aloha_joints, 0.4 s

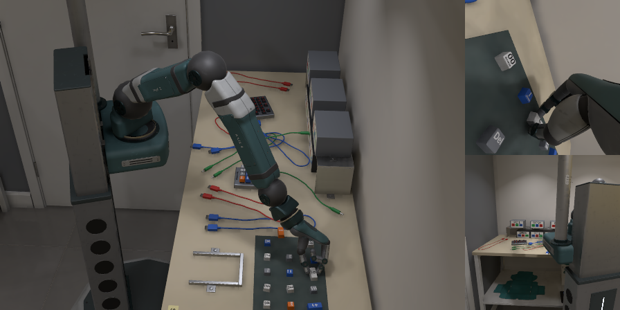R joints 51 50 100 -17 -45, 455 -510 17, -14 -51 -85, 96 -28 1, 4, tips 15 32 124, 16 60 126, 7 44 67. Torso joints 665. Base. Camera -10 -1475 1184, 19 78 -60, 97 -24 0
[0.891, 0.873, 1.739, -0.302, -0.792, 0.05, 0.015, 0.032, 0.124, 0.016, 0.060, 0.126, 0.007, 0.044, 0.067, 0.665, 0.000, 0.000, 0.000]

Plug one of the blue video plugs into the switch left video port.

[0.900, 0.874, 1.678, -0.161, -0.636, 0.00, 0.016, 0.037, 0.123, 0.017, 0.055, 0.124, 0.006, 0.044, 0.067, 0.665, 0.000, 0.000, 0.000]
